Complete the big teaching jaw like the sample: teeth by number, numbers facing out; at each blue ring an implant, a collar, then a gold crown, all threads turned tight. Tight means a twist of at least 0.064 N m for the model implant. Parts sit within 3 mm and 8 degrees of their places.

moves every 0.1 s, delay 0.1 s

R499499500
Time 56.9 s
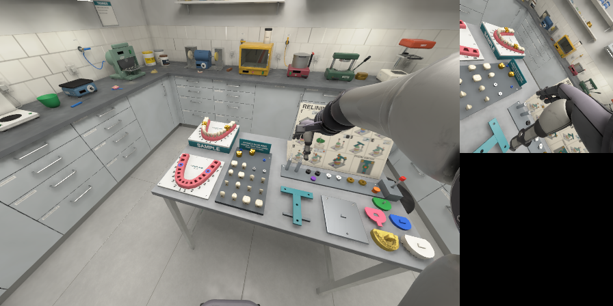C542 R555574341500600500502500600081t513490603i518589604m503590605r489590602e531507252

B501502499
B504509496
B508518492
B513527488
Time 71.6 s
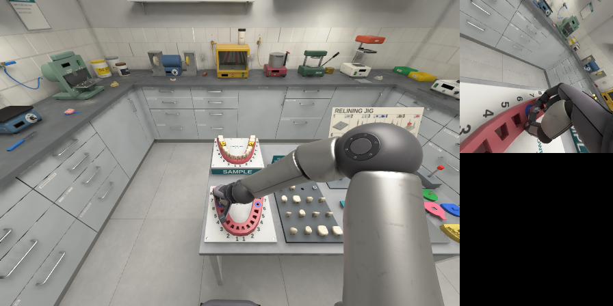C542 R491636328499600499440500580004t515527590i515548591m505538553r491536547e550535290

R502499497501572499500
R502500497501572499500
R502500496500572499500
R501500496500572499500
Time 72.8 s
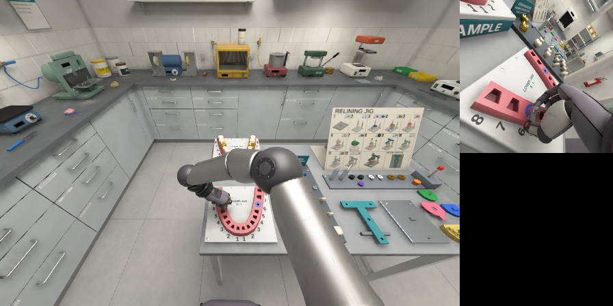C542 R491636326499600500597501474004t515526590i515548591m505538553r491536547e521553297

R500499499
hold
hold
hold
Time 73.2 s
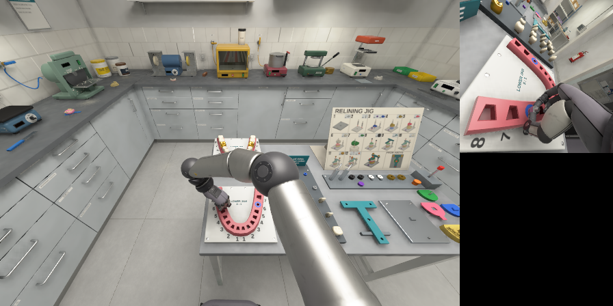C542 R491636326500600500588500452004t515526590i515548591m505538553r491536547e521556298

Rt501504499i501497499
R500498499t501500500i500499500
Rt500498500i500501500
Rt500497500i500503500
Rt500496499i500504499
R500499499500496500500t499493500i499510500m500499502r500499502
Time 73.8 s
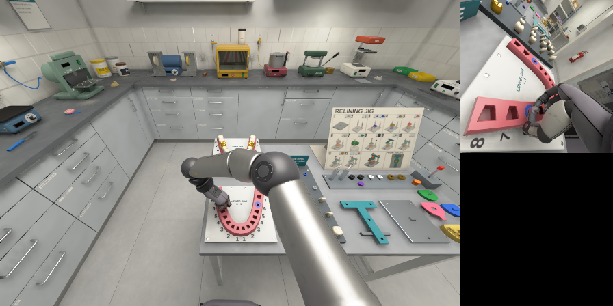C542 R491636326500600500588500453007t515524591i515549592m505538553r491536547e521556298

R500499499500476500500t499496500m500499505r500499504
R501499500500453500500t499499500i499506500m500498506r500498506
R501499500500435500500m500499506r500499505
R501499500500427499500t500501500m500500505r500499504
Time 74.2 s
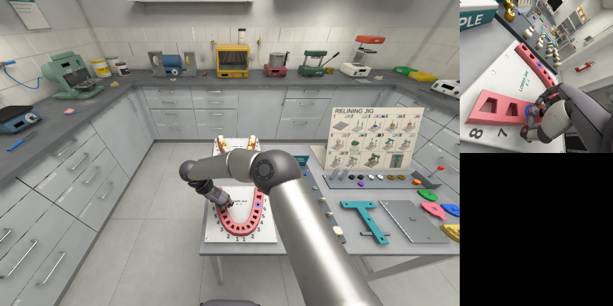C542 R491636326499600500596501473016t514519590i514558592m505537557r491534551e521553297

R501499500500425499500r500500503e514466488
R501499500500424500500
R501499500500424500500
R500499500500424500500
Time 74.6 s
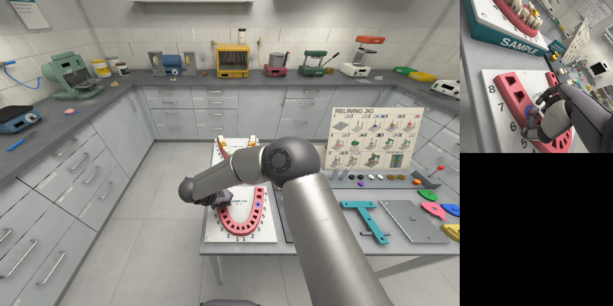C542 R492635327500600500584500554015t514520590i514559592m505536562r491534555e526543294

R500499500500424500500
R499499500500424500500
R498499499500424500500
R498500499500423500500
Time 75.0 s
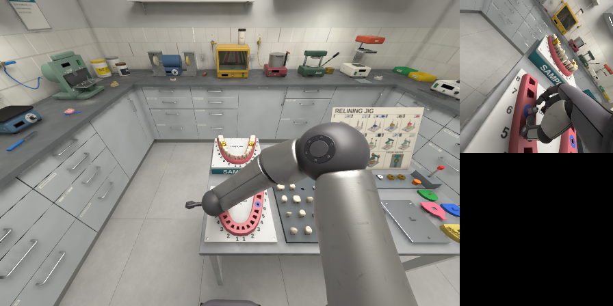C542 R492635328500600500513500599015t514520590i514559592m505537562r491534555e538535291

R498500499500423500500
R498500499501423500500
R498499499501424500500
R499499499500424500500
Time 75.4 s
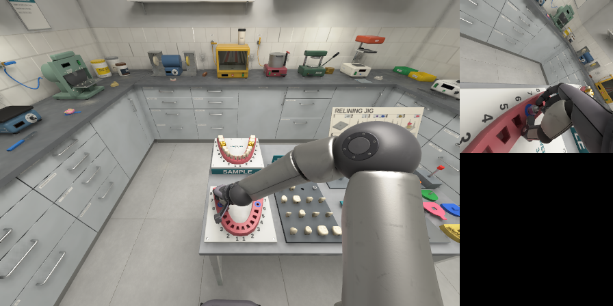C542 R491635328500600500432500574015t514520590i514559592m505537562r491534555e550534289

R499500498500424500500e492518513
R500500498500424500500
R500500497499424500500
R499499497499424499500
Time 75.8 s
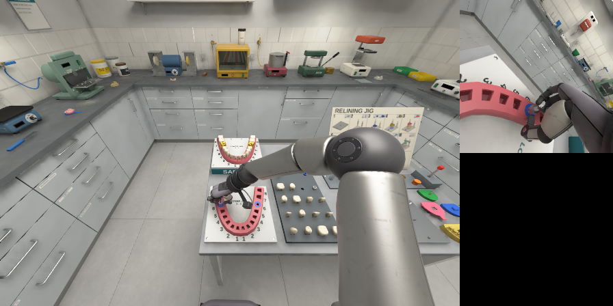C542 R490635328500600501400500495015t514520590i514559592m505537562r491534555e549539293

R499499496499424499500
R500499496500424499500
R500499496500424499500e451527508
R500499497499428499500e454524503
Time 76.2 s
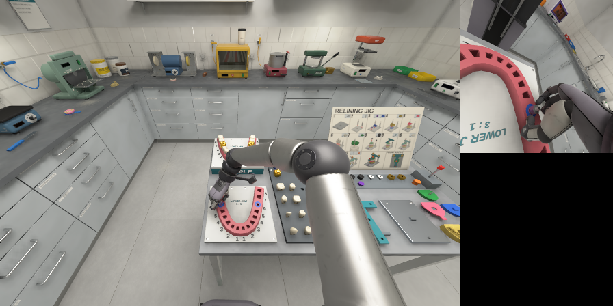C542 R490635327500600501440501420015t514520590i514559592m505537562r491534555e539550299

R499498497499448499500
hold
hold
R501500499500497500500
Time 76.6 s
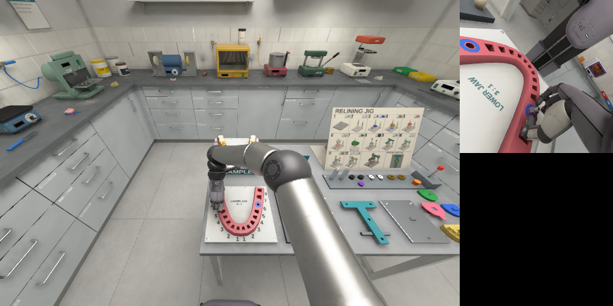C542 R491635327500600500500500400015t514520590i514559592m505537562r491534555e527556299

R500500499
hold
hold
R500500499t500505500i500495500
R500501499
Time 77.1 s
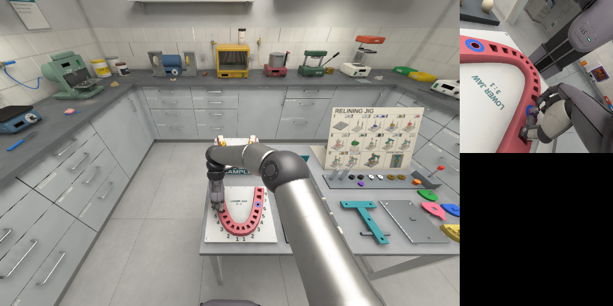C542 R491635327500600500503500400015t514520590i514559592m505537562r491534555e527557299

Ri501495500
Ri501495500
Ri501495500
R499499499500501500500t500502500i500495500
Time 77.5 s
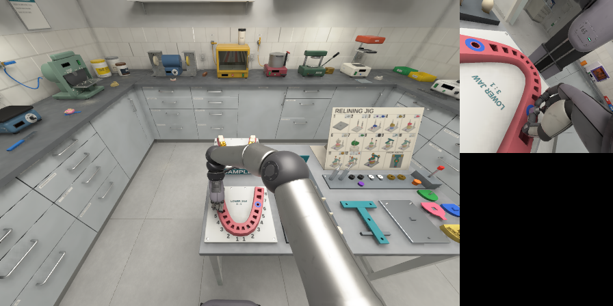C542 R491636326500600500503500400008t514524590i515553592m505537562r491534555e527557299

R499499499500508500500t500503500i500495500
R499499500500518500500t501500500i500495500
R500500500500537500500t501502499i501497498
R500500501500554500500t501507496i501493495m500500498r500500498
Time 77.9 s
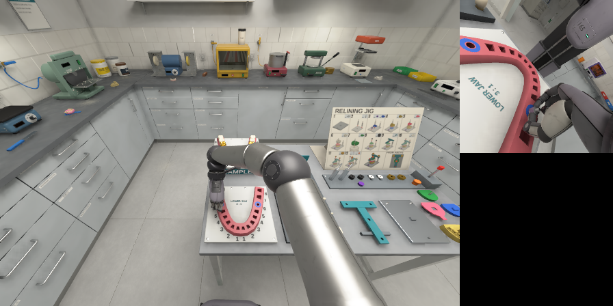C542 R490636326500600500495500400005t514525591i515549592m505536562r491534555e528556300

R500500502500566500500t501511494i502490493m500500497e540475494
R501499502500572500500t501510495r500500497
R501498502500574500500t502511496i502490495m500500497
R501498502500575501500r500500498
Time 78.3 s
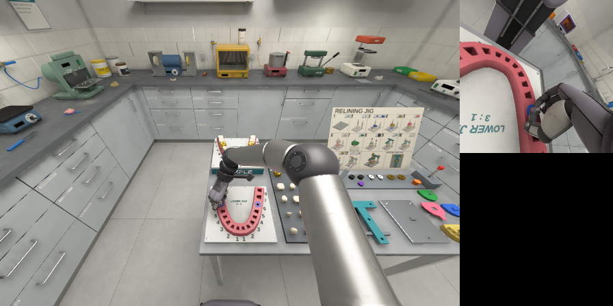C542 R490636327500600500434501425003t514527589i515548591m505537559r491534553e539550298

R502498502500575501500m500500497r500500498
R502498501500575501500i502489494r500500498
R503498501500575500500
R503499500500574500500t501510495m500500498r500501498
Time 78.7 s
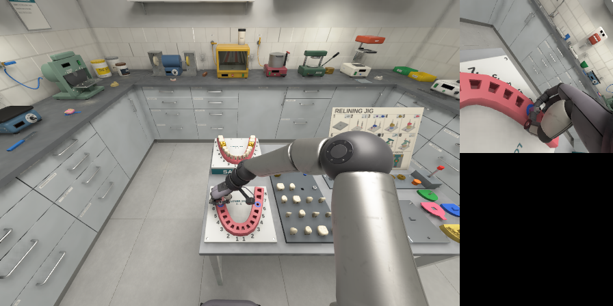C542 R490636328500600500400500500002t514527590i516548591m505537556r491534551e550540293

R503499499500574500500e499488493
R503499499500574499500e490494498
R503499499500574499500t503510495m500501498r500501498
R503499498500574498500
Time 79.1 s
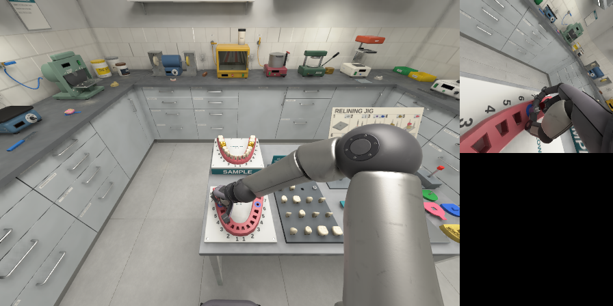C542 R491636328499600499434500575002t513527590i519547591m505537555r491535549e551535290

R503498498501574499500
R503498497501574499500
R502499497501575499500
R502499497500575499500
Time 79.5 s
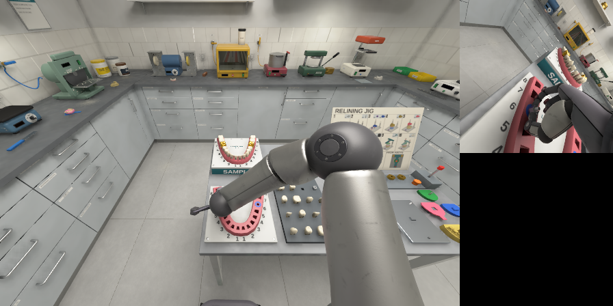C542 R492636327499600500513500599003t514527590i519547591m505538553r491536547e538536291

R501499496499574499500
R500498496499574500500t503512494r500501499
R500498497499574500500
R499498497500574500500
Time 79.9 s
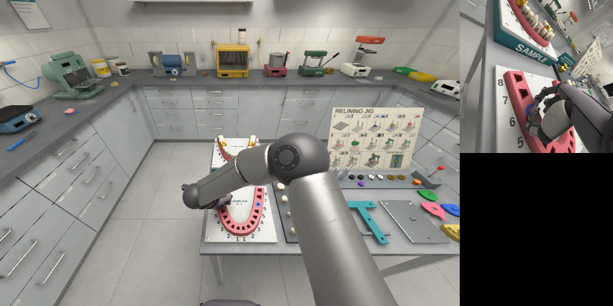C542 R492636327499600500583500556003t514526590i519547591m505538553r491536547e526543294

R499498497500574500500
R499498498500570500500
R499498498499550500500
R500498499499528500500t504512494
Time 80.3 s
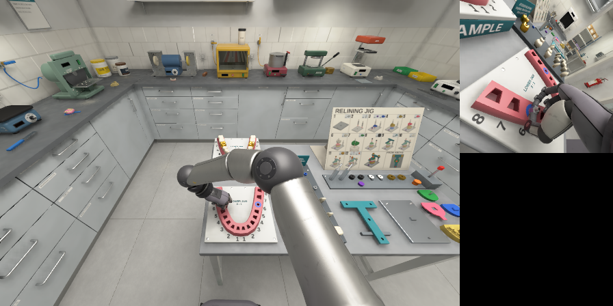C542 R491636326499600500597501475003t514527590i519547591m505538553r491537546e522553297

R500498499
hold
hold
hold
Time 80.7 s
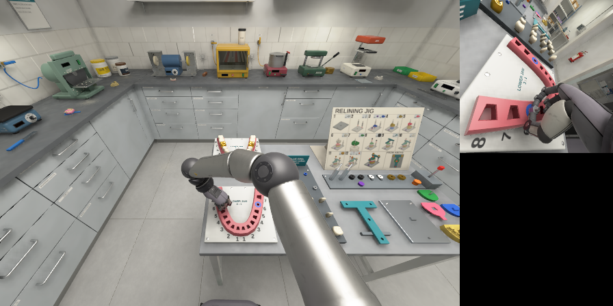C542 R491636326500600499588500452003t515526590i519547591m505538553r491537546e522557298

R500497499t502506498i499494497
Rt499500500i500499500
R500496499t500498500i500501500
R500497499t500497499i501503499
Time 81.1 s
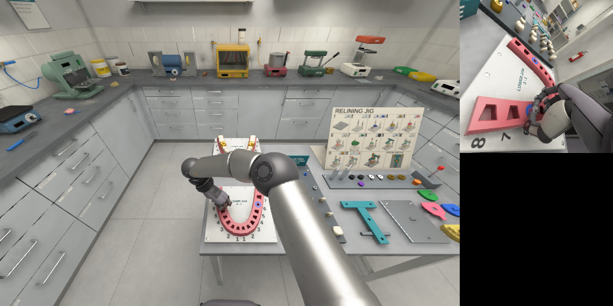C542 R491636326500600500588500452004t514526591i518547592m505538553r491537546e522557298

Rt500496499i500504499
R500499499500496500500t500493500i500510500m500499502r500499502
R501500499500475500500t500495500i498509500m500500505r500498505
R501500499501452500500t500499500i497506500m500500505r500498506
